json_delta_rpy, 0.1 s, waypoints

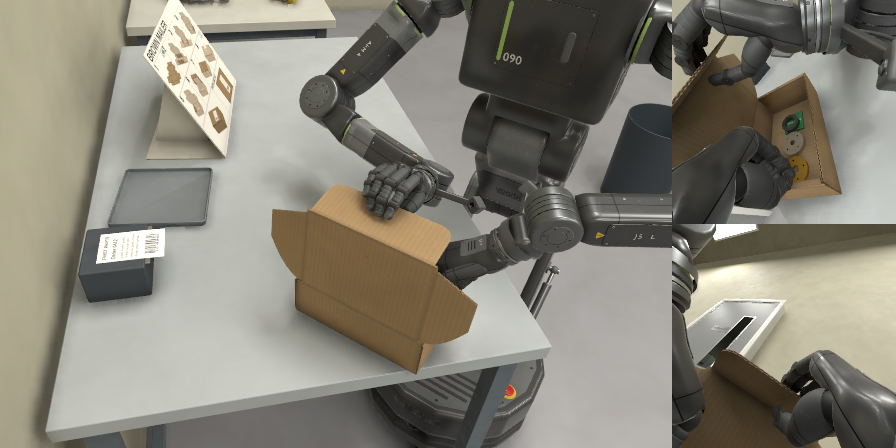R 488 -57 1028, 98 3 -20, 20 1 98, 13, tips 15 36 121, 20 65 124, 4 65 126, -13 64 121, -27 73 109. L 444 53 896, 0 -1 -100, -38 93 -1, 0, tips 15 -47 122, 21 -54 126, 4 -50 124, -12 -53 122, -28 -55 109. Base. Camera 1062 210 1551, -64 -40 -65, -56 83 4

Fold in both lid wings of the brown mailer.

{"right": {"position": {"x": -27.3, "y": -38.9, "z": 24.8}, "rotation": {"roll": -0.1, "pitch": 7.3, "yaw": 0.0}, "grip": 0.32, "thumb": {"thumb_x": 0.0, "thumb_y": -11.4, "thumb_z": 2.5}, "index": {"index_x": 0.2, "index_y": 6.4, "index_z": 0.8}, "middle": {"middle_x": 0.3, "middle_y": 5.0, "middle_z": -0.6}, "ring": {"ring_x": 0.0, "ring_y": 7.0, "ring_z": 0.0}, "little": {"little_x": 0.0, "little_y": 0.5, "little_z": 1.0}}, "left": {"position": {"x": 0.5, "y": 14.4, "z": 34.0}, "rotation": {"roll": -6.1, "pitch": 2.4, "yaw": 10.0}, "grip": 0.31, "thumb": {"thumb_x": 0.3, "thumb_y": 25.1, "thumb_z": 2.4}, "index": {"index_x": 0.4, "index_y": -13.7, "index_z": -0.9}, "middle": {"middle_x": 0.0, "middle_y": -18.0, "middle_z": 1.1}, "ring": {"ring_x": -0.4, "ring_y": -16.9, "ring_z": -0.4}, "little": {"little_x": 0.0, "little_y": -15.0, "little_z": 0.0}}, "base": {"forward": -0.2, "left": 0.0, "turn_left": 0.0}}
